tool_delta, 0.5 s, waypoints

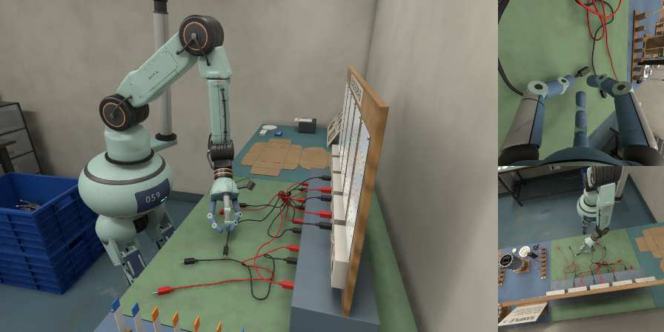R -72 505 696, 8 71 -70, -76 -42 -50, 22, tips 0 -19 147, 16 10 147, -17 9 146. Base. Camera 556, 0 40 92, 100 1 0

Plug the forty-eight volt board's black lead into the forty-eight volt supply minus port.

R496499501492509512499t500500500i500500500m500500501 B500500500
